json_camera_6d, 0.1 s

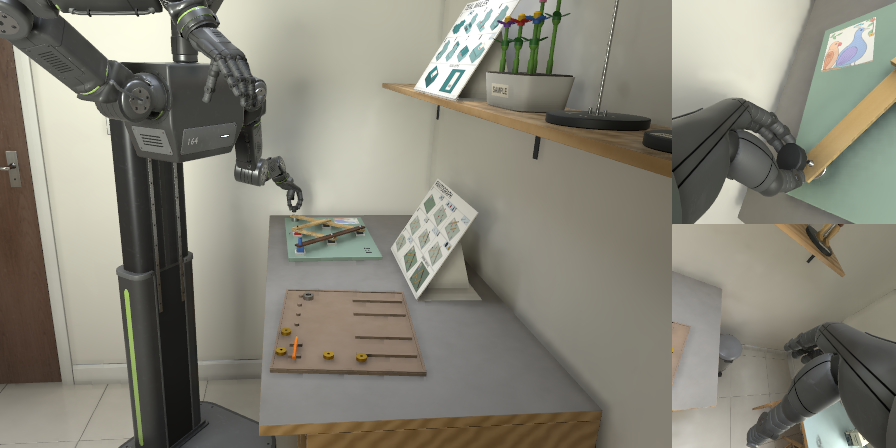R -182 -213 902, -3 95 30, 87 18 -46, 81, tips 13 -10 103, 18 89 104, 3 90 105, -11 90 102, -24 88 86. L -169 -69 2147, -2 96 27, -62 20 -76, 25, tips 12 -20 104, 20 -57 105, 6 -57 105, -8 -36 47, -18 -35 43. Base. Camera 657, 3 -95 -30
{"right": {"position": [-0.182, -0.213, 0.902], "rotation": [0.495, -0.248, 0.833, 0.868, 0.175, -0.464], "gripper": 0.081, "thumb": [0.013, -0.010, 0.103], "index": [0.018, 0.089, 0.104], "middle": [0.003, 0.090, 0.105], "ring": [-0.011, 0.090, 0.102], "little": [-0.024, 0.088, 0.086]}, "left": {"position": [-0.169, -0.069, 2.147], "rotation": [0.782, 0.180, -0.596, -0.623, 0.201, -0.756], "gripper": 0.025, "thumb": [0.012, -0.020, 0.104], "index": [0.020, -0.057, 0.105], "middle": [0.006, -0.057, 0.105], "ring": [-0.008, -0.036, 0.047], "little": [-0.018, -0.035, 0.043]}, "base": [0.000, 0.000, 0.000]}

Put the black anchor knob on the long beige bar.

{"right": {"position": [-0.182, -0.213, 0.902], "rotation": [0.495, -0.248, 0.832, 0.868, 0.177, -0.464], "gripper": 0.081, "thumb": [0.013, -0.010, 0.103], "index": [0.018, 0.089, 0.104], "middle": [0.003, 0.090, 0.105], "ring": [-0.011, 0.090, 0.102], "little": [-0.024, 0.088, 0.086]}, "left": {"position": [-0.169, -0.069, 2.147], "rotation": [0.783, 0.185, -0.594, -0.622, 0.199, -0.757], "gripper": 0.010, "thumb": [0.013, -0.035, 0.101], "index": [0.019, -0.048, 0.103], "middle": [0.005, -0.052, 0.103], "ring": [-0.008, -0.035, 0.047], "little": [-0.018, -0.035, 0.043]}, "base": [0.000, 0.000, 0.000]}
